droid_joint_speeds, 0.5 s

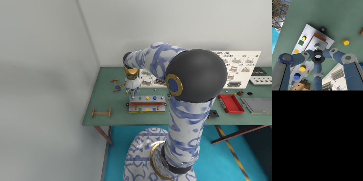R joints -27 11 -1 112 0 56 25, 411 171 152, 0 -1 -100, 100 3 0, 23, tips 0 -18 146, 18 11 147, -17 10 146. Torso joints 521. Base. Camera 15 151 688, 61 0 -79, 0 -100 0

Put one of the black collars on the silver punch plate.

[0.00, 0.07, 0.00, 0.09, 0.00, -0.16, 0.01, 0.94, 0.000, 0.000, 0.000, 0.000, 0.000, 0.000, 0.000, 0.000, 0.000, 0.000, 0.000, 0.000, 0.000]
